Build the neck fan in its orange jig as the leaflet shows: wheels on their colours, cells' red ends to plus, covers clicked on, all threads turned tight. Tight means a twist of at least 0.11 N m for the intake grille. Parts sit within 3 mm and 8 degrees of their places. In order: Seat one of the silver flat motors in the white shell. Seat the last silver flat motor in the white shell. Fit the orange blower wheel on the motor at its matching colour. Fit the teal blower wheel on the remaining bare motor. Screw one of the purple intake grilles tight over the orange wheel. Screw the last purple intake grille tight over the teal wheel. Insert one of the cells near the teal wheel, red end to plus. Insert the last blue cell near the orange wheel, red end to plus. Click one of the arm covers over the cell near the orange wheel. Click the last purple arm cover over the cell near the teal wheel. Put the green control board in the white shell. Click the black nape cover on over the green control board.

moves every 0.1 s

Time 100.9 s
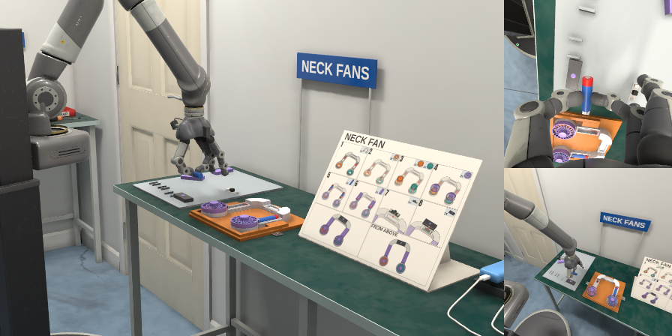C514 R457623728499600500577501564010t500481658i530594676m500514660r470595676e393478730

R524500477500536499500
R524499477499536499500
R525500477499537500500e516511509
R525500477500537500500e517513509
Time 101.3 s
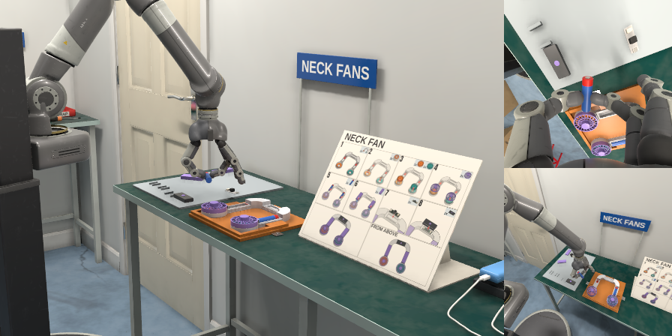C514 R468623718499600500599501511010t500481658i530594676m500514660r470595676e400482732

R525500477500536499500e517513507
R524499477500536499500e517514506
R524500477500536499500
R524501477500535499500
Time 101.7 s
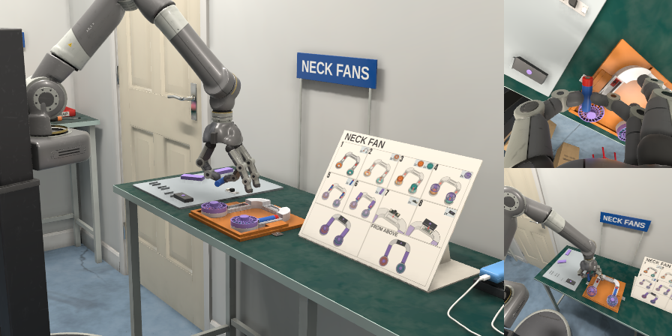C514 R479623707500600500590500456010t500481658i530594676m500514660r470595676e408489735

R522501478500533500500
R519503482500528500500
R516506486499523499500
R511508489499518499500
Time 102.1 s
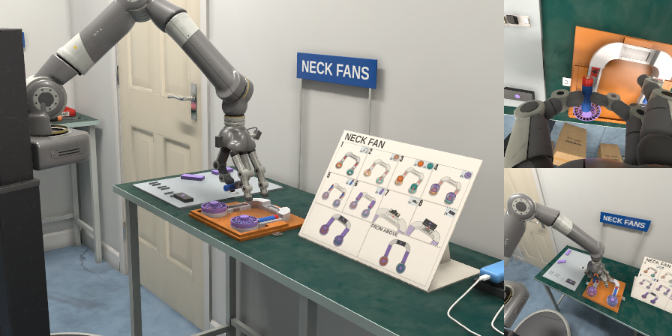C514 R487625700500600500565500424010t500481658i530594676m500514660r470595676e416496737

R507508492500512499500
R504506495500506500500
R501504498500502500500
R500502500
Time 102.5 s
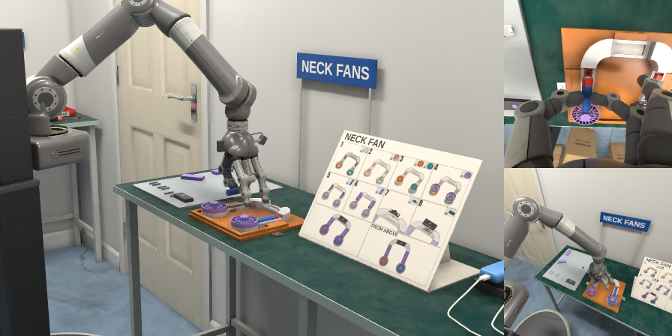C514 R489628698500600500558500418010t500481658i530594676m500514660r470595676e419500737

hold
hold
R500505500
R500511500
